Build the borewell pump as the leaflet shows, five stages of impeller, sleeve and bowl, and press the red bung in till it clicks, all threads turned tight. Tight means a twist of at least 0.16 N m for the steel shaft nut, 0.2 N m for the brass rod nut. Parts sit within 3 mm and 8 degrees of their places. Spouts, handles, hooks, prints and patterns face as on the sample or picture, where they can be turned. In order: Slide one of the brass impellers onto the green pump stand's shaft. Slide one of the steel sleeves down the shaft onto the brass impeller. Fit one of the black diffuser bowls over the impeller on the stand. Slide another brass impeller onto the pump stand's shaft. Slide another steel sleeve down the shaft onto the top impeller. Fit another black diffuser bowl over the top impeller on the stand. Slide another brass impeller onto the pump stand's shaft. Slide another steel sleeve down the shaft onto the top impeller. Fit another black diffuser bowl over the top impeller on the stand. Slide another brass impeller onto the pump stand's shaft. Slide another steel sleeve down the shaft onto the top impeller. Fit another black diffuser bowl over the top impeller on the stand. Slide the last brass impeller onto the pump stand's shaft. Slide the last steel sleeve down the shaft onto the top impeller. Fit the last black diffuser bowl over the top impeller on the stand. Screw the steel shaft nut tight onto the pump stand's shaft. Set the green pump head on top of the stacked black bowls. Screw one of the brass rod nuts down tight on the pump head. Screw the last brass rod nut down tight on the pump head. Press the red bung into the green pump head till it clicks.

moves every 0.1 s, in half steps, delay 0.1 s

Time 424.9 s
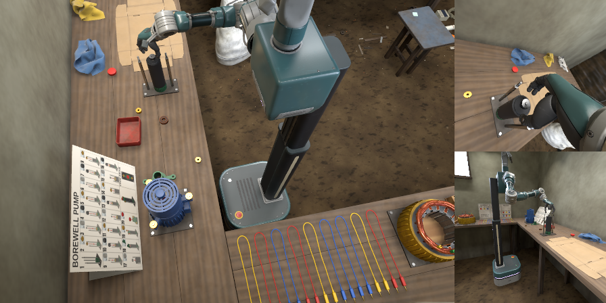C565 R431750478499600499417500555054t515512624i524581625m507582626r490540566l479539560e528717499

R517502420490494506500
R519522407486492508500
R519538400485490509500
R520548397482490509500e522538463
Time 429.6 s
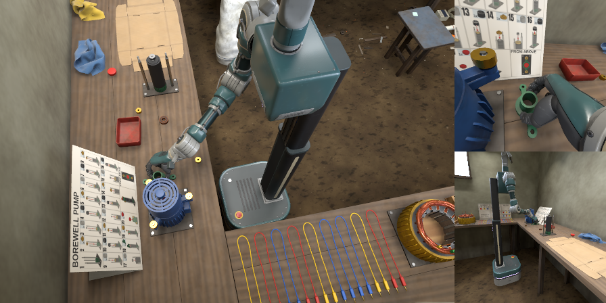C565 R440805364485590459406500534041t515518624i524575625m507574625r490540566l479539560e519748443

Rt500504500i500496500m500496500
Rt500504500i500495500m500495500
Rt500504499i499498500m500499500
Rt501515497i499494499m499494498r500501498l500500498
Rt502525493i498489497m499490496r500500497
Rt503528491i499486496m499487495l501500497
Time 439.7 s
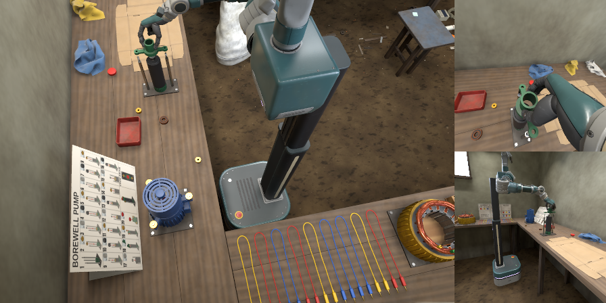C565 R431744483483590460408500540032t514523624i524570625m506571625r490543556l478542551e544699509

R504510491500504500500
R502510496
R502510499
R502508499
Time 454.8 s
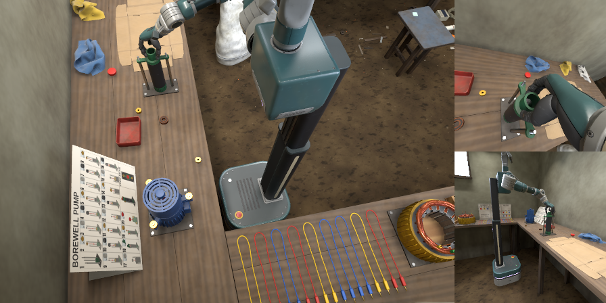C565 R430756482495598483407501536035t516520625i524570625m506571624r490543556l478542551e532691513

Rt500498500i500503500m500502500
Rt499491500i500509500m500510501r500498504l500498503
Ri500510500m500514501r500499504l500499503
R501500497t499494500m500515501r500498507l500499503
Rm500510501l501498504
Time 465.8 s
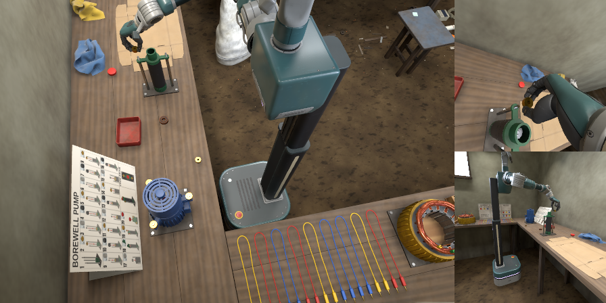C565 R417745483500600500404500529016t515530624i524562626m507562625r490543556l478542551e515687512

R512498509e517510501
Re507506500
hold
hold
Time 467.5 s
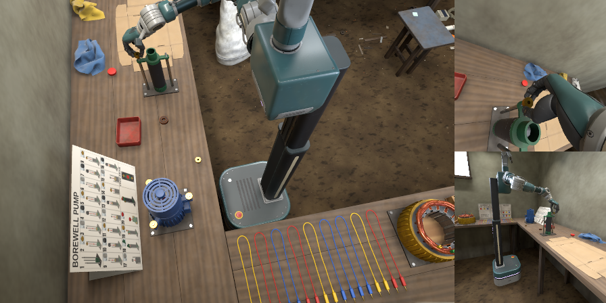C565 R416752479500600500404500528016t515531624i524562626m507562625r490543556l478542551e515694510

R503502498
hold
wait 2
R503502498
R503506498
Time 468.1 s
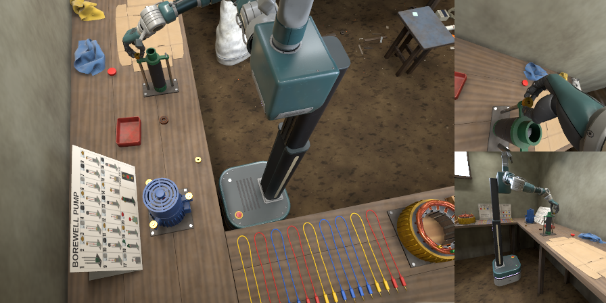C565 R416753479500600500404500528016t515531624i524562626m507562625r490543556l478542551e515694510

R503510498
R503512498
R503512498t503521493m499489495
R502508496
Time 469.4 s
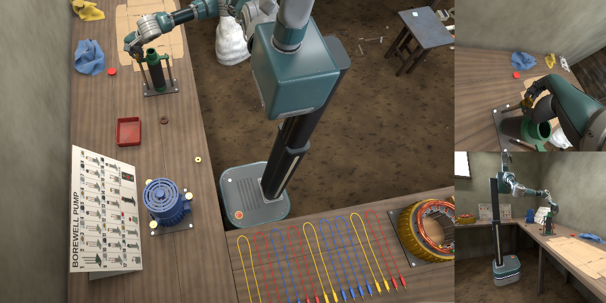C565 R416755479500600499432500574016t516531624i524562626m506562625r490543556l478542551e507713497

R503496498502598499500e432550422
R502496496502564499500
hold
hold
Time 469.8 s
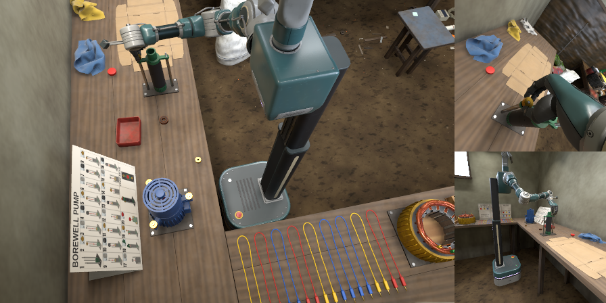C565 R416755479500600500481500598016t516531624i524562626m506562625r490543556l478542551e498720487

hold
R501498506t501516495i498490497m500492497
R498498513t500506499i499497499m500497499
R491498517t500500499i500501500m500501500
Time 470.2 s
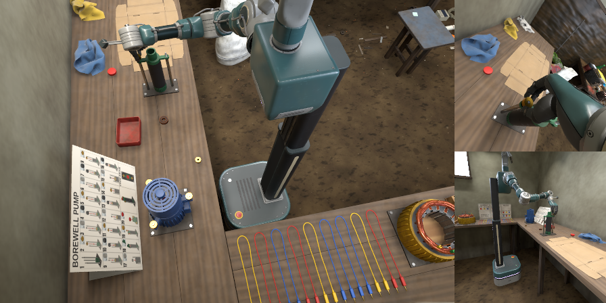C565 R416755479500600500481500598017t516529624i524561625m506561625r490543556l478542551e498720487

R484498519t500500499i500503500m500503500
R479498524t501502499i501504500m500504500
R484498528t502504499i500504500m500504500
R495498531t501504499i500507500m500506500r500499501l500499501
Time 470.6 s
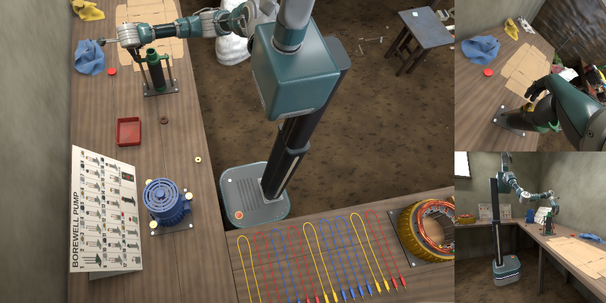C565 R413755482500600499481501598029t516520625i524564625m506564625r490543556l478542551e496718487

R506498529r500499502
R516496523t496504499r500499505l501498505
R524496516t493504499r500499504l501499504
R529498506t490502499r500499507l501498504
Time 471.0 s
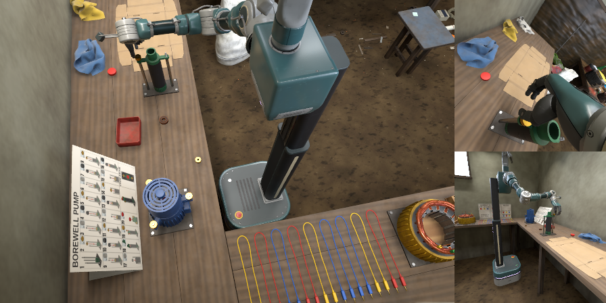C565 R413755488500600499481500598030t522525624i524570625m506569625r490541559l478540554e498717489

R530500496t489499500l501498503
R526502485t491495501r500499505l501499503
R517500478t495493501m501501500r500500502
R506500475t499494501
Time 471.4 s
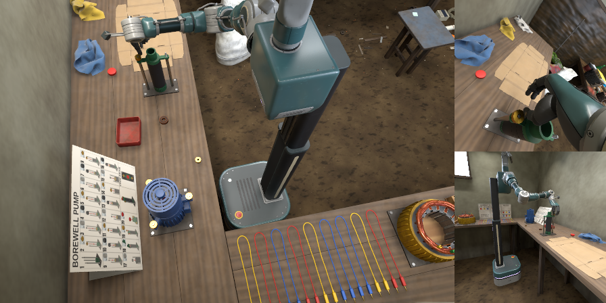C565 R418755488500600500481500598027t510527623i524570625m506569625r490540565l479538558e501718490

R497500476t502495501l500501501
R490498480t503496501
R485498483t506497501
R480498491t508498501l500500501e479496492
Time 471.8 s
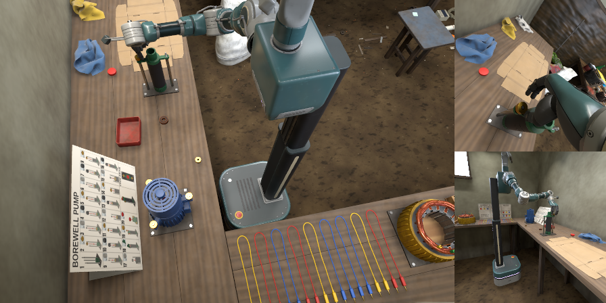C565 R417755483500600500481500598034t507521624i524570625m507570625r490540566l479539559e499719488

R479498501t509501501e481494495
R482498513t509504500e486492499
R486498520t507507500
R497496525t503508499
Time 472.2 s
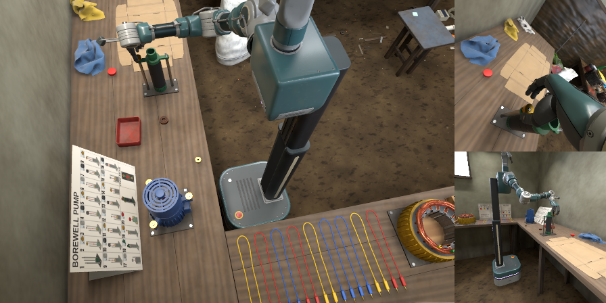C565 R413755483500600500481500598038t517517625i524570625m507570625r490540566l479539560e496718487

R506496525t500508499
R517498520t498506499
R522498513t495504499
R526498505t492503499
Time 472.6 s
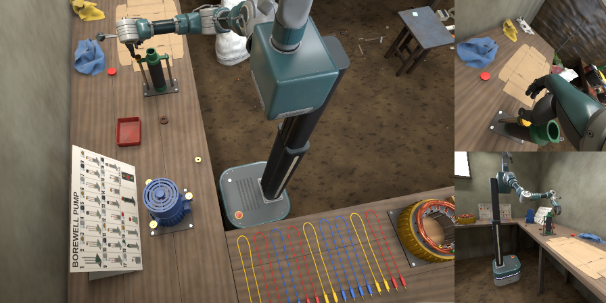C565 R413755488500600500481500598030t523525624i524570625m507570625r490540566l479539560e498717490

R528498497t490499500
R527500486t491496501
R519502477t493493501
R507502473t496492501
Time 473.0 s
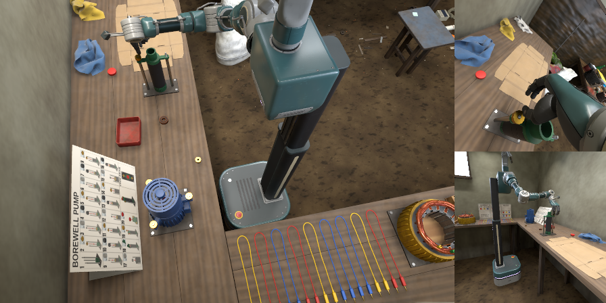C565 R418755488500600500481500598026t513529623i524570625m507570625r490540566l479539560e501718491

R498500473t499492501
R490500476t502491502
R484500481t505492502
R478498490t507495501
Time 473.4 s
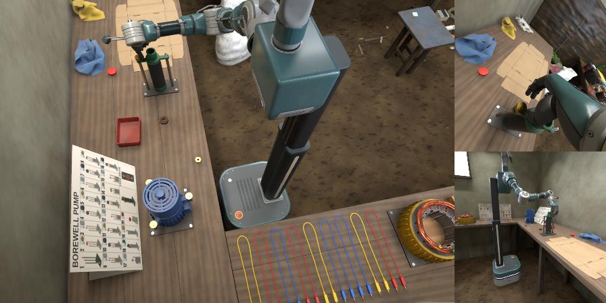C565 R417755483500600500481500598034t507522624i524570625m507570625r490540566l479539560e499719488

R477498500t509499501
R481498511t507503500
R491498520t505505500
R499498522t502506499
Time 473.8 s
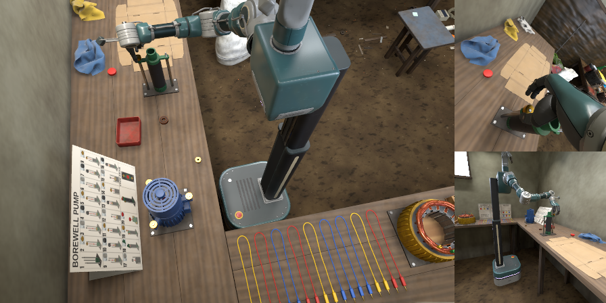C565 R412755483500600500481500598039t517516625i524570625m507570625r490540566l479539560e496719487

R506498522t500508499
R515498521t498509499
R522498517t495509499e514490520
R527498507t491507499
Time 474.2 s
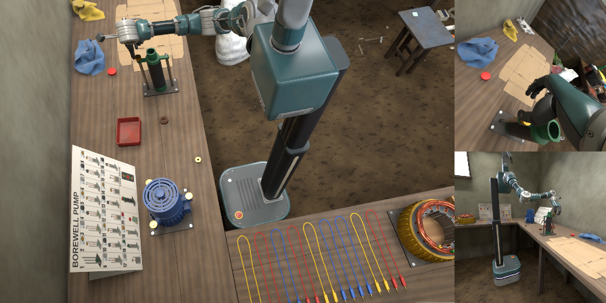C565 R413755488500600500481500598033t524522625i524570625m507570625r490540566l479539560e498717489

R530498496t489503499
R526500485t490499500
R519500477t494496500
R508502474t497495500
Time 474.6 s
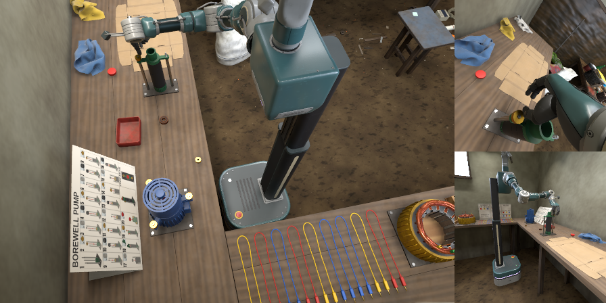C565 R418755488500600500481500598026t512530623i524570625m507570625r490540566l479539560e501717491

R498500473t500494501
R491500477t502493501
R487498482t505492502
R488498488t507495501
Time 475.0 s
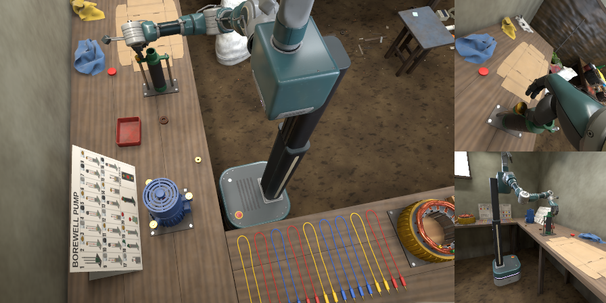C565 R417755483500600500481500598032t507524623i524570625m507570625r490540566l479539560e499719489

Rt509498501
Rt509501501
Rt506503500
Rt504504500
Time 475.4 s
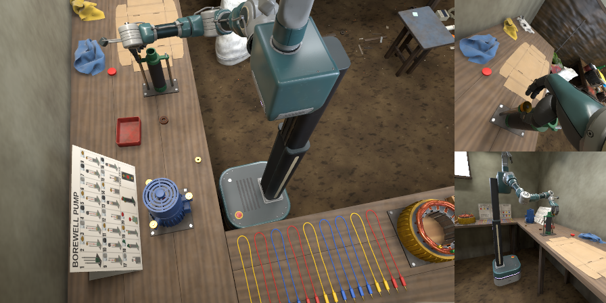C565 R416755482500600500481500598037t516518625i524570625m507570625r490540566l479539560e498719488

Rt502506500
R496498500t501507499
R488498503t500507499
R482498509t500508499
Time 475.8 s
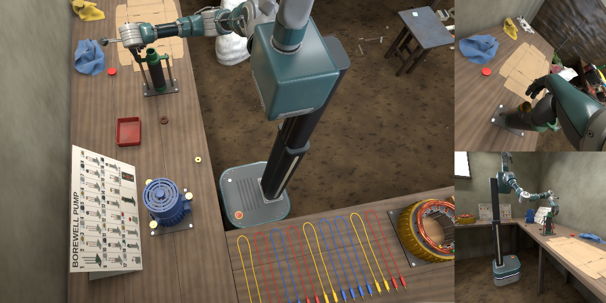C565 R415755482500600500481500598037t517518625i524570625m507570625r490540566l479539560e497719487

R484498516t500509499
R493498523t499510499
R501498525t498511498
R512498523t496510498
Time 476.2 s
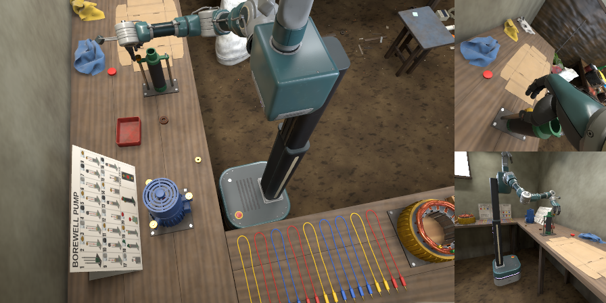C565 R412755485500600499481500598033t520522625i524570625m507570625r490540566l479539560e496718488

R520498518t494506498
R526498508
R525498499t496498500
R522498489t499495501
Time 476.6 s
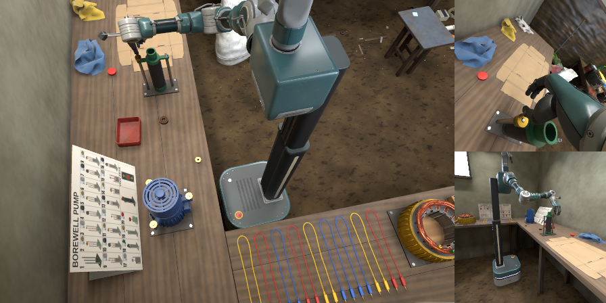C565 R415755489500600500481500598025t514530623i524570625m507570625r490540566l479539560e500717490

R519500484t501494501
R513500478t501492502
R504502472t501490502e494502494
R496500470500500500500t502489503
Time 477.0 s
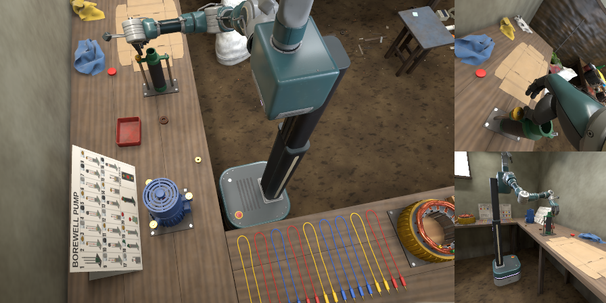C565 R418755487500600500481500598024t512531622i524570625m507570625r490540566l479539560e501718490

R486500473t504488503
R478500483t507489502
R474500495t509495501
R478500506t508501500
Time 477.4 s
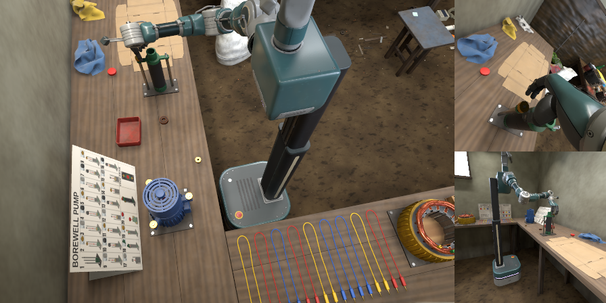C565 R415755482500600500481500598039t514517625i524570625m507570625r490540566l479539560e497719487

R486500515t504503500
R495498519t499505499
R502496522t497506499
R510498520t495508499
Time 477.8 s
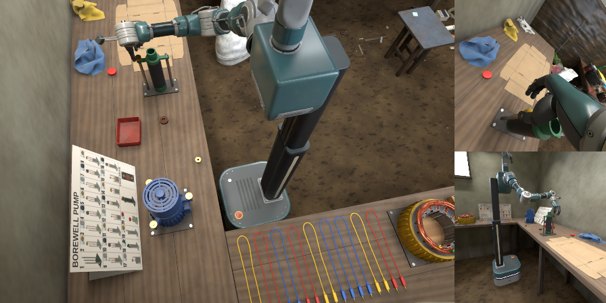C565 R412755485500600500481500598037t520518625i524570625m507570625r490540566l479539560e496718488

R519498516t494506499
R527498510t492507499
R530498503t488505499
R530498491t487500499
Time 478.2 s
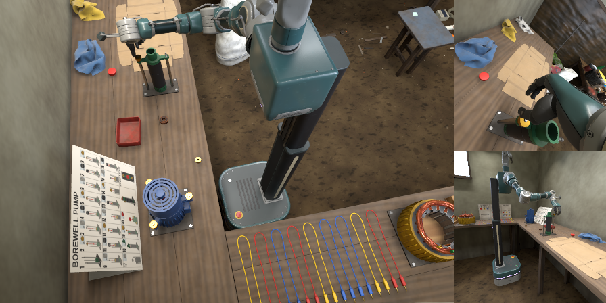C565 R414755489500600500482500598026t520529624i524570625m507570625r490540566l479539560e500717491

R524502481t491496500
R512500477t498496500
R502500473t503496501
R494498475t505497501
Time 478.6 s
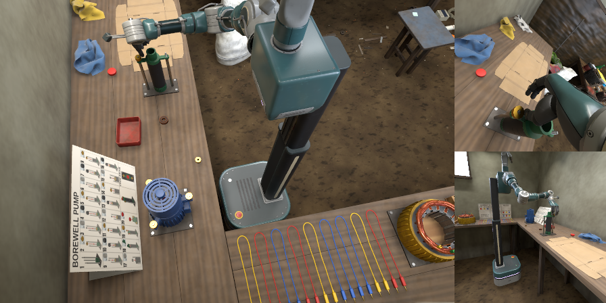C565 R418755486500600500482500598028t509527623i524570625m507570625r490540566l479539560e501718490

R488500479t507496501
R480498486t509496501
R476498496t511498501
R476498507t511502501
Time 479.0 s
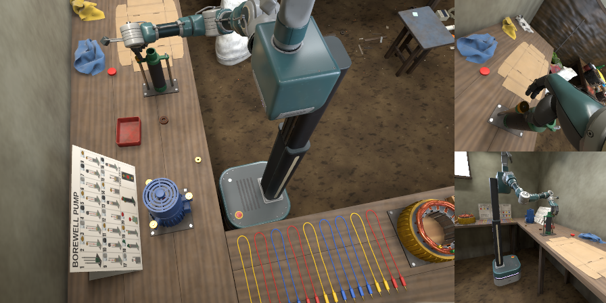C565 R416755482500600500481500598036t510519624i524570625m507570625r490540566l479539560e497719487

R483498518t509506500
R493498523t504508500
R503496524e503488512
R510498520t498505499e508488516
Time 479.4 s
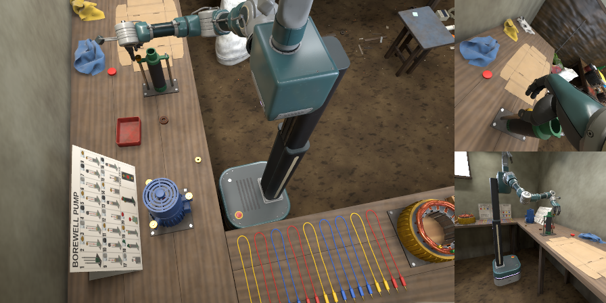C565 R412756486500600500481500598032t522523625i524570625m507570625r490540566l479539560e496718488

R516498516t496503499
R523498507t493501499
R525498499t493498500
R523500488t493496501
